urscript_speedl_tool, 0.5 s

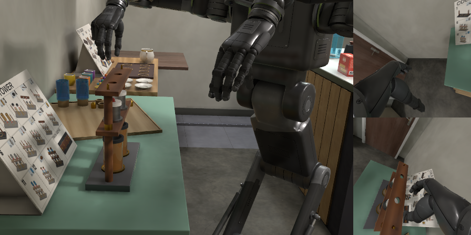R -184 190 1148, -1 100 0, -31 0 -95, 55, tips 15 12 124, 24 81 125, 6 84 125, -10 40 66, -21 39 59. L 121 183 754, 0 100 0, 69 0 72, 96, tips 15 12 123, 21 -106 124, 4 -106 125, -13 -107 122, -28 -104 102. Base. Camera 528, 1 31 95, 100 -4 0

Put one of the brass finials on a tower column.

speedl(in_tool([-0.093, -0.123, 0.012, 0.01, 0.00, 0.72]), a=5) # right
rq_move(168) # right
set_thumb([0.000, 0.015, -0.002]) # right
set_index([0.000, -0.012, -0.002]) # right
set_middle([0.000, -0.019, -0.002]) # right
set_ring([0.000, 0.000, 0.000]) # right
set_little([0.000, 0.000, -0.002]) # right
speedl(in_tool([0.000, 0.000, 0.000, 0.00, 0.00, 0.00]), a=5) # left
rq_move(0) # left
set_thumb([0.000, 0.000, 0.000]) # left
set_index([0.000, 0.000, 0.000]) # left
set_middle([0.000, 0.000, 0.000]) # left
set_ring([0.000, 0.000, 0.000]) # left
set_little([0.000, 0.000, 0.000]) # left
set_base([0.000, 0.000, 0.000])
